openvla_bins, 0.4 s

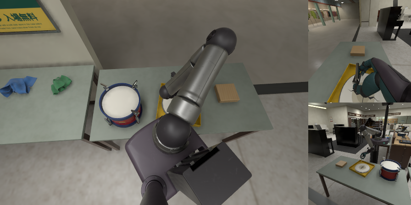R 197 -94 938, 8 -19 98, 99 15 -5, 30, tips 15 23 124, 23 69 125, 6 69 125, -10 43 56, -22 42 51. Base. Head -33 64. Camera 1019, 0 -44 -90

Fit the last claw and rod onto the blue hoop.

71 76 122 127 114 100 42 128 128 128 128 128 128 128 128 128 128 128 128 128 128 128 128 128 128 128 128
